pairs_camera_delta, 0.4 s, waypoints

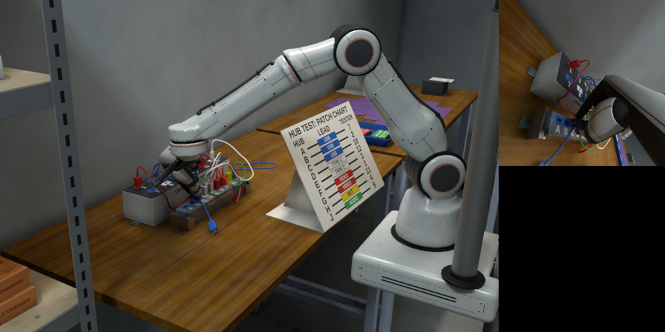R -160 63 1497, 29 66 70, -61 -43 66, 0, tips 16 48 176, 25 72 175, 9 64 89, -14 61 79, -31 59 72. Base. Camera 1560, 1 -93 -36

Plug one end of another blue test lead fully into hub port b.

position x=-2 y=+4 z=-3 rotation rx=-0.5 ry=+0.4 rz=-4.8 thumb thumb_x=+7 thumb_y=+15 thumb_z=-4 index index_x=+2 index_y=-11 index_z=-5 middle middle_x=+0 middle_y=-1 middle_z=+0 ring ring_x=+0 ring_y=-1 ring_z=+0 little little_x=+1 little_y=-1 little_z=+1 | base forward=+0 left=+0 turn_left=+0.0
